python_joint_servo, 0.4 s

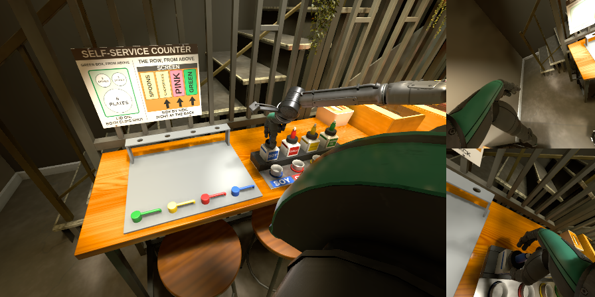R joints 43 109 -63 104 63 -45 63, 366 -616 124, 0 -2 -100, 70 -71 1, 47, tips 15 15 124, 24 77 125, 7 78 125, -10 41 64, -22 40 58. L joints 22 118 24 99 118 -92 19, 326 375 537, 0 0 -100, -100 0 0, 96, tips 15 12 123, 21 -106 124, 4 -106 125, -13 -107 122, -28 -104 102. Torso joints 399. Base. Head -45 36. Camera 67 -62 523, 57 -57 -59, -71 -71 1
right.servo_j([0.749, 1.897, -1.099, 1.823, 1.096, -0.794, 1.107])
right.gripper.move(0.047)
right.move_thumb(0.015, 0.015, 0.124)
right.move_index(0.024, 0.077, 0.125)
right.move_middle(0.007, 0.078, 0.125)
right.move_ring(-0.010, 0.041, 0.064)
right.move_little(-0.022, 0.040, 0.058)
left.servo_j([0.392, 2.056, 0.424, 1.731, 2.053, -1.612, 0.336])
left.gripper.move(0.096)
left.move_thumb(0.015, 0.012, 0.123)
left.move_index(0.021, -0.106, 0.124)
left.move_middle(0.004, -0.106, 0.125)
left.move_ring(-0.013, -0.107, 0.122)
left.move_little(-0.028, -0.104, 0.102)
torso.move(0.399)
base.move(0.000, 0.000, 0.000)
head.move(-0.785, 0.627)

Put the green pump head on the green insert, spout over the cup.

right.servo_j([0.750, 1.792, -1.006, 1.920, 1.027, -0.911, 1.124])
right.gripper.move(0.020)
right.move_thumb(0.016, 0.037, 0.120)
right.move_index(0.023, 0.065, 0.124)
right.move_middle(0.006, 0.066, 0.123)
right.move_ring(-0.010, 0.040, 0.063)
right.move_little(-0.021, 0.039, 0.057)
left.servo_j([0.390, 2.057, 0.424, 1.730, 2.053, -1.610, 0.335])
